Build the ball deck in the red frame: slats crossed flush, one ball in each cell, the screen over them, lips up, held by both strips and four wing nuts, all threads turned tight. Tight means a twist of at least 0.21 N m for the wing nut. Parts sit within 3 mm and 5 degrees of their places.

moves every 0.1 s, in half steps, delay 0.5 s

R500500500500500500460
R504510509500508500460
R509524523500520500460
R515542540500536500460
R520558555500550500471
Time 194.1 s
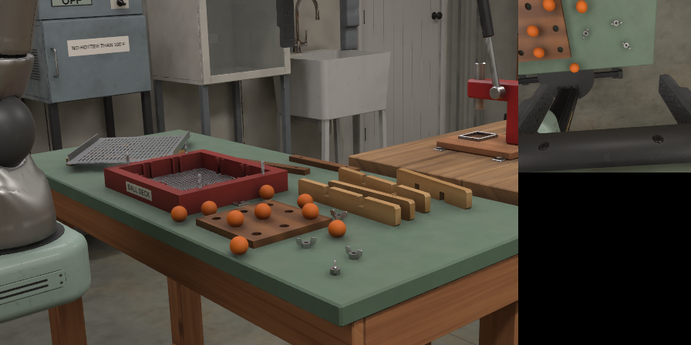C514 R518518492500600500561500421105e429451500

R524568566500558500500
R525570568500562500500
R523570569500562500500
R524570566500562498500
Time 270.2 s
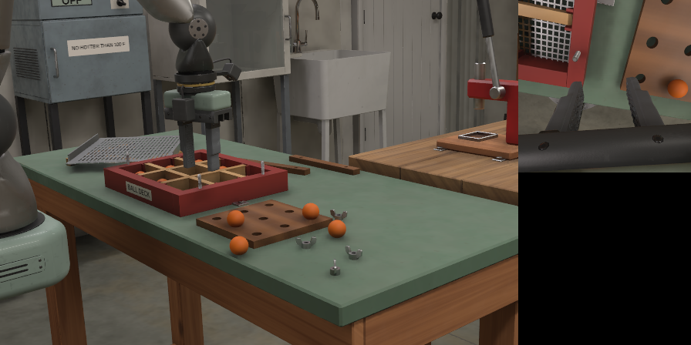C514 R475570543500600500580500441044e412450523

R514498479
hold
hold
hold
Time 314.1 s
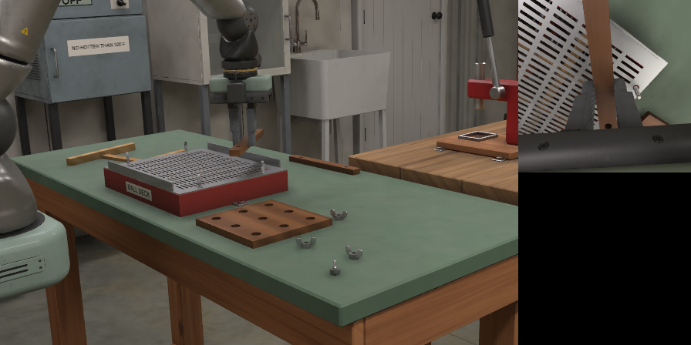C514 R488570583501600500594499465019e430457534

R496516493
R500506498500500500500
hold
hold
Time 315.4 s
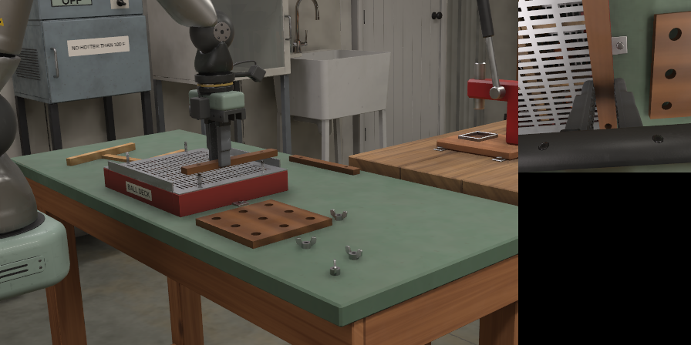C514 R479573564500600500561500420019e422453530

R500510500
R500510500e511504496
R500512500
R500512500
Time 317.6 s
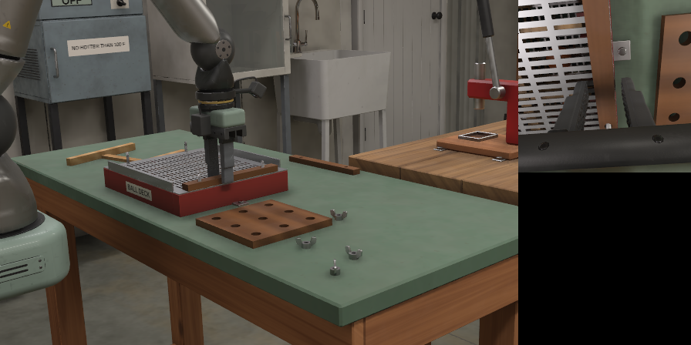C514 R479580564500600500561500421034e427455531

R527454539500526500500
R545466568500544500500
R557482584500552500500
R559494588500556500500
R562500589500558500500
R560500592502558500500
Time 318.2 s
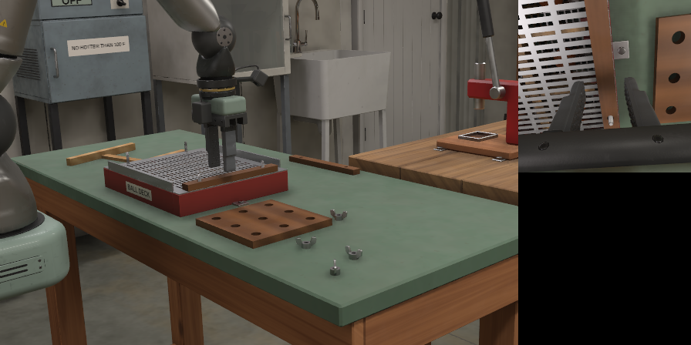C514 R483572570500600500549500413040e425455531

R560500590502556498500
R562502589500556498500
R560502590500558500500
R560502592502558500500
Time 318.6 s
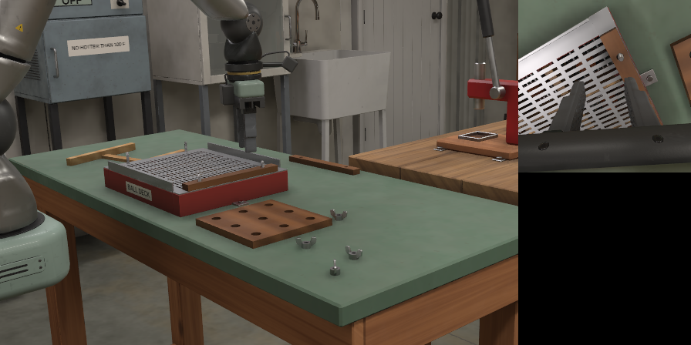C514 R495570587500600499514499401040e435461542

R562500589502558498500
R562502589502556498500
R561510587502556498500
R556520580502550500500
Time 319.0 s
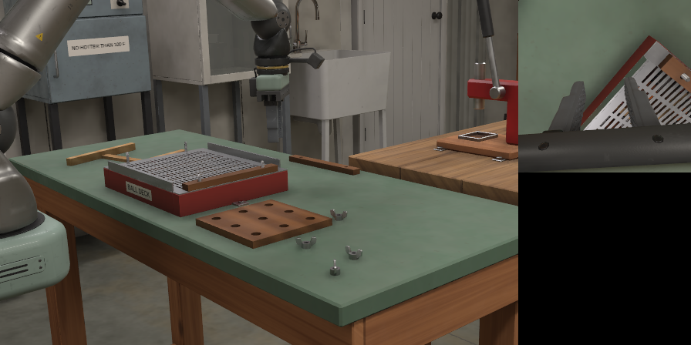C514 R510570609499600499465499406040e444473557

R535534552500532500500
R517542521500514498500
R505526505502504498500
hold
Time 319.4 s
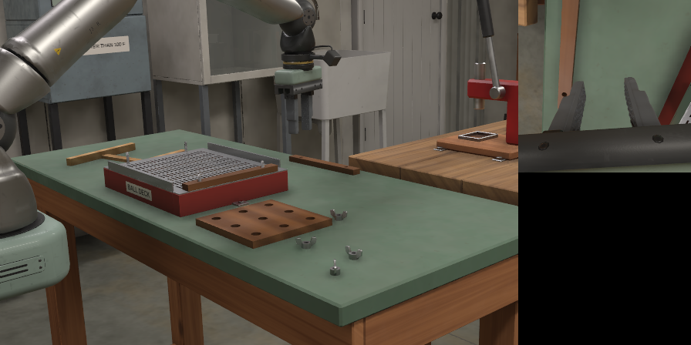C514 R523572629500600500429500429040e453492572

hold
hold
R500514500
R500530500
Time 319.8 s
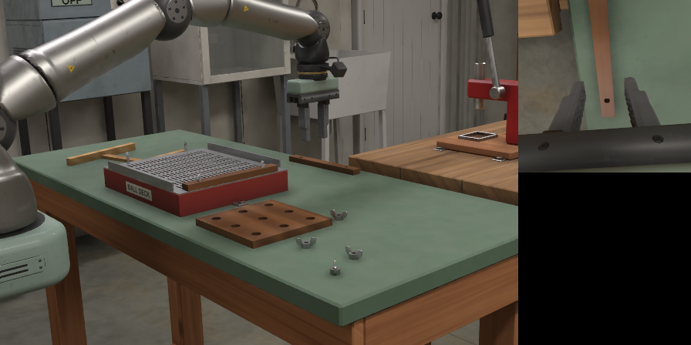C514 R527578634500600500422500438040e457506577

R500542500
R498546500
R500542500
R500530500
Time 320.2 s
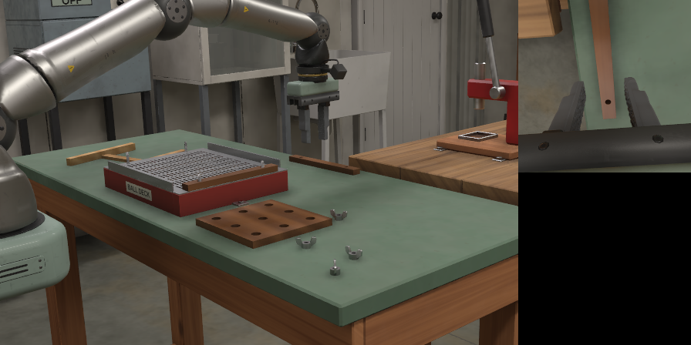C514 R527580633500600500422500437040e457506577

R500516500
R500508500
R500504500
hold
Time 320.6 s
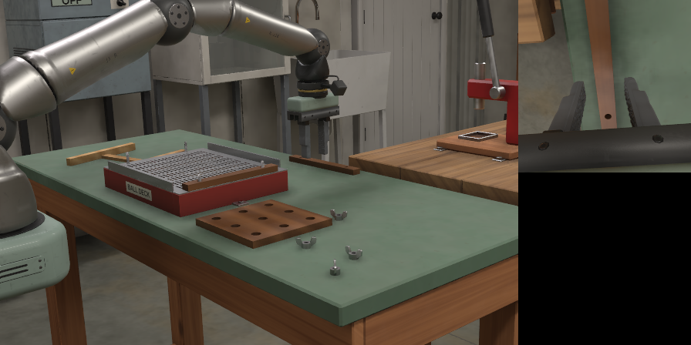C514 R527589634500600500422500437040e458509578

R500500500500500500460
hold
hold
hold
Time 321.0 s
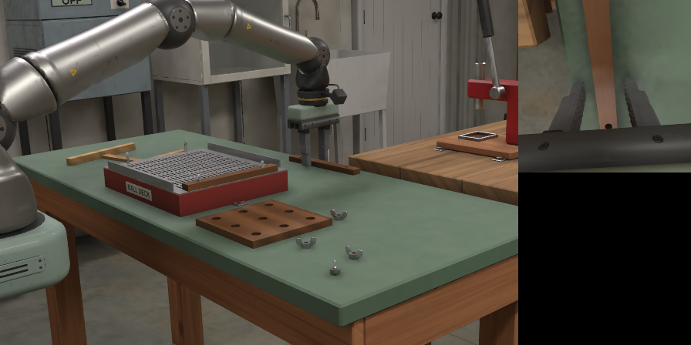C514 R527591634500600500422500437040e458510579

hold
hold
R498476498
R494450499500496500500
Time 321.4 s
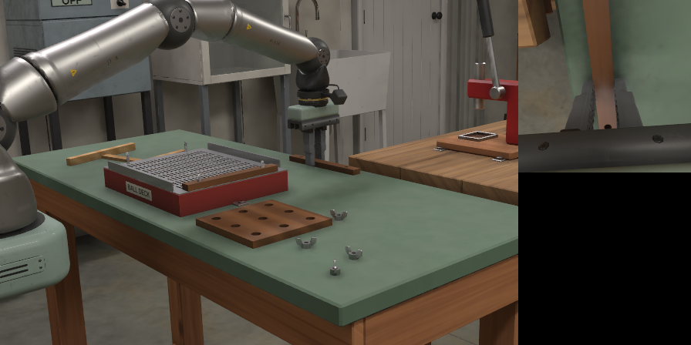C514 R527591634500600500422500437019e458510579

R476426495500488500500
R456420493500478500500
R428430489500466500500e457404468
R409452485498456500500
R400472482498450500500
R394486484500448502500
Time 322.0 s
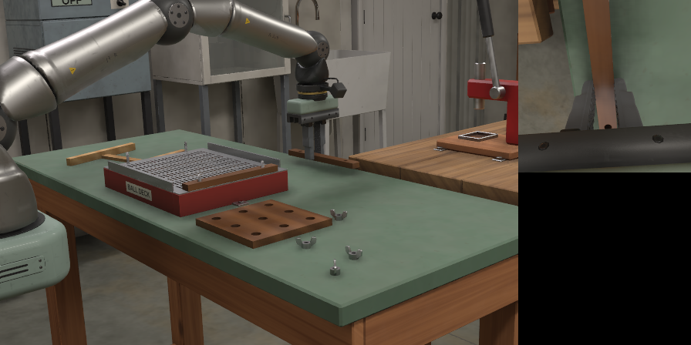C514 R525584633500600500424500435019e456503577

R394496482500446502500
R394498482498446500500
R394498484498448500500
R394500484498448500500
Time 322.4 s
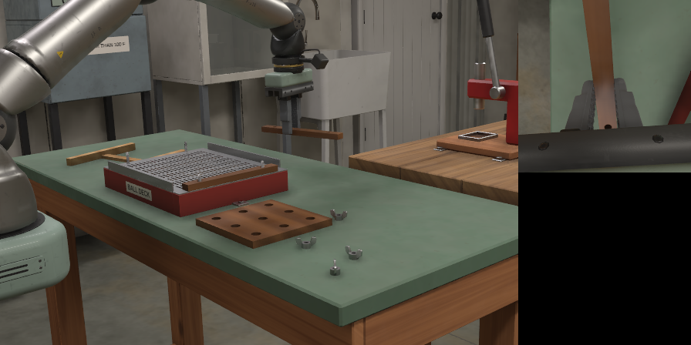C514 R509571631501600500445501417019e445482570

R396500481500448502500
R394500482500446502500
R394500482498448500500
R394500484498448500500
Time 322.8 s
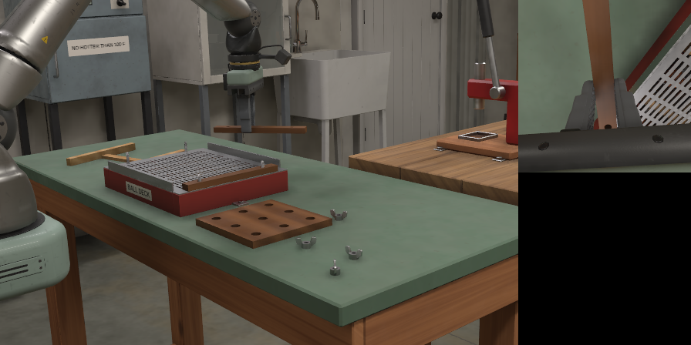C514 R482570626501600500488500401019e433469563

R394498484500448500500
R403502484500452500500
R432514488498466500500
R468524494498484502500
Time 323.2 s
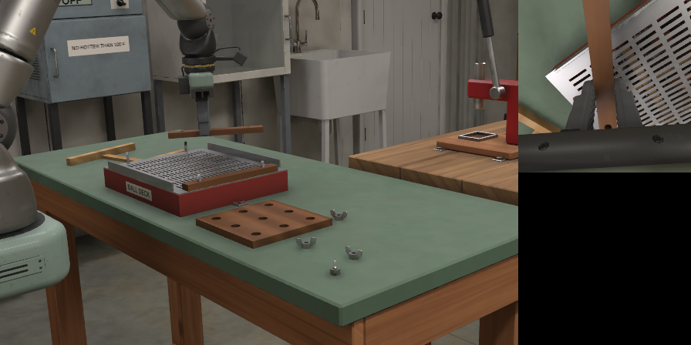C514 R462570623501600500523500403019e423461556

R489516498500494502500
R498504500
hold
hold
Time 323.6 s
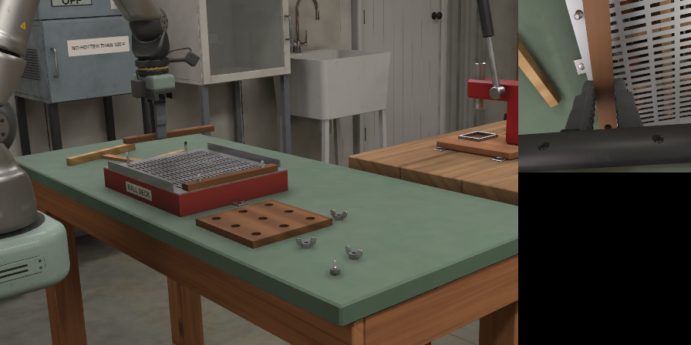C514 R440570619501600500557500418019e415457552

hold
hold
R500502500
R500504498
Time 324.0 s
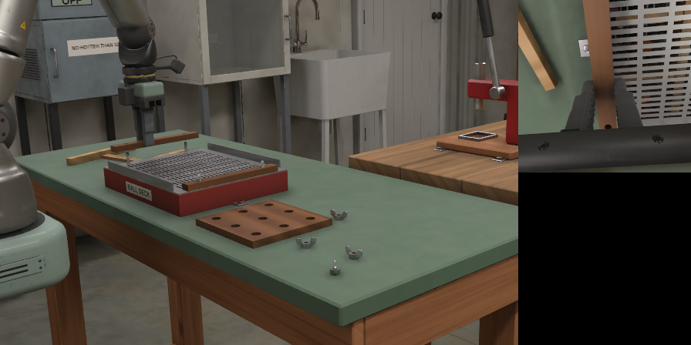C514 R438573619500600500561500421019e416457553

R500506500
R500510500
R500512500
R500512500
R500510500
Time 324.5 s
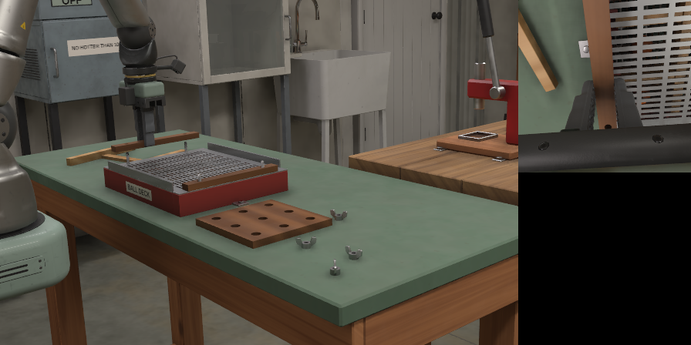C514 R438574619500600500561500420019e416457553

R500510500
R500512500
R500512500
R500510500
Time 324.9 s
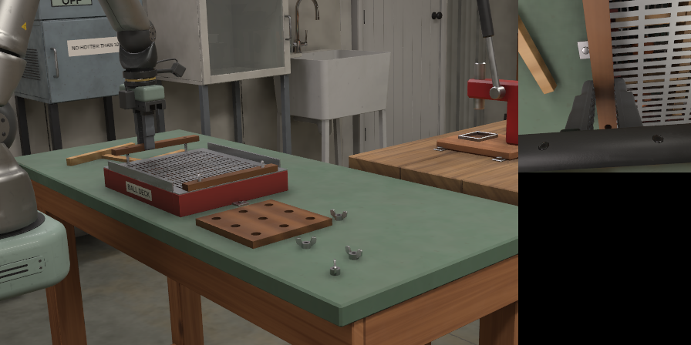C514 R438576619500600500561500420019e417458554

R500510500
R500512500
R500510500
hold
